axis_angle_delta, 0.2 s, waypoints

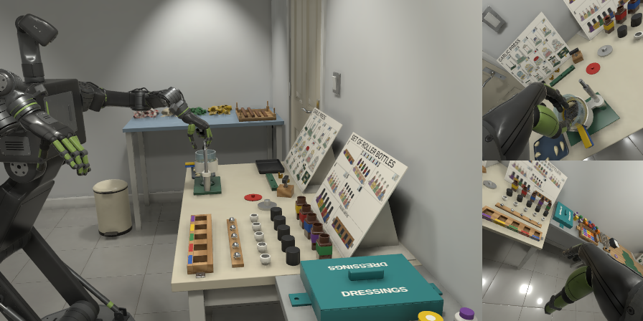R 364 -425 313, -1 0 -100, 100 0 -1, 96, tips 15 -12 123, 21 106 124, 4 106 125, -13 107 122, -28 104 102. L 481 315 178, -1 -1 -100, -97 -22 2, 20, tips 15 -29 124, 24 -64 125, 6 -64 125, -10 -41 66, -22 -39 59. Base. Camera 965 -1310 597, -18 94 -28, 98 18 -3

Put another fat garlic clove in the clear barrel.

right position: 0.0 -0.1 0.0; rotation: -0.53 -0.85 0.03 0.4; thumb: 0.0 0.0 0.0
left position: -1.4 3.6 7.4; rotation: -0.39 -0.17 0.91 0.6; gripper: 2.5; thumb: 0.0 0.2 0.0; index: 0.0 -0.3 0.0; middle: 0.0 -0.3 0.0; ring: 0.0 0.0 -0.1; little: 0.0 0.0 0.0
base: 0.0 0.0 0.0
